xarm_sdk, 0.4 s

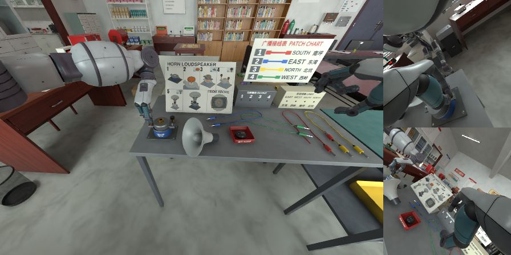R 661 -357 1075, 41 19 -89, 69 57 44, 38, tips 22 18 144, 22 98 145, 9 54 93. L 718 291 900, 0 -1 -100, 99 17 0, 2, tips 16 -42 153, 29 -51 146, 5 -78 156. Base. Camera 253 12 1272, 74 11 -66, 14 -99 0
right.set_servo_cartesian([661.4, -357.4, 1075.0, 153.7, 6.1, 126.8])
right.set_gripper_position(270)
right.move_thumb(21.7, 18.0, 143.8)
right.move_index(22.3, 98.1, 145.0)
right.move_middle(8.7, 54.2, 92.8)
left.set_servo_cartesian([718.0, 291.1, 899.5, 179.9, 0.6, 99.8])
left.set_gripper_position(14)
left.move_thumb(16.3, -42.3, 152.6)
left.move_index(29.0, -51.2, 146.0)
left.move_middle(5.2, -78.3, 156.3)
base.move(0.0, 0.0, 0.0)

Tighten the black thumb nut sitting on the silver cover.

right.set_servo_cartesian([660.7, -357.4, 1075.9, 153.6, 6.2, 126.8])
right.move_thumb(21.6, 18.7, 143.8)
right.move_index(21.8, 98.4, 145.0)
right.move_middle(8.7, 54.2, 92.9)
left.set_servo_cartesian([716.2, 289.5, 896.4, 180.5, 0.3, 64.5])
left.set_gripper_position(4)
left.move_thumb(23.3, -63.1, 145.7)
left.move_index(29.0, -60.1, 149.8)
left.move_middle(6.3, -65.8, 151.3)
base.move(0.1, 0.2, 0.0)
